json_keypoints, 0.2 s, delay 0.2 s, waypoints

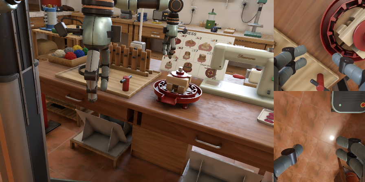R 246 -270 279, 0 -9 -100, -5 99 -9, 54, tips 0 -36 145, 12 35 146, -12 35 146. L 455 414 202, 0 1 -100, 25 -97 -1, 42, tips 0 30 145, 12 -29 147, -12 -29 146. Base. Camera 345 -690 470, -3 91 -41, 99 6 8
{"right": {"points": [245.8, -258.9, 398.0, 247.7, -306.9, 281.9, 244.0, -232.9, 275.1], "thumb": [0.0, -36.3, 145.2], "index": [11.5, 35.2, 146.4], "middle": [-11.5, 35.2, 146.4]}, "left": {"points": [455.2, 413.1, 321.8, 463.3, 384.4, 201.6, 447.6, 444.2, 202.1], "thumb": [0.0, 29.9, 145.2], "index": [11.5, -29.0, 146.7], "middle": [-11.5, -28.9, 146.4]}, "base": [0.0, 0.0, 0.000]}

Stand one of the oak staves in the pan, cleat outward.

{"right": {"points": [246.1, -260.4, 397.8, 247.9, -308.0, 281.5, 244.7, -233.4, 275.1], "thumb": [0.0, -36.7, 145.4], "index": [11.5, 35.5, 146.4], "middle": [-11.5, 35.5, 146.4]}, "left": {"points": [394.7, 520.3, 311.3, 389.2, 490.4, 191.2, 399.4, 551.1, 191.4], "thumb": [0.0, 29.6, 145.4], "index": [11.5, -29.2, 146.6], "middle": [-11.5, -29.0, 146.4]}, "base": [0.0, 0.3, 0.000]}
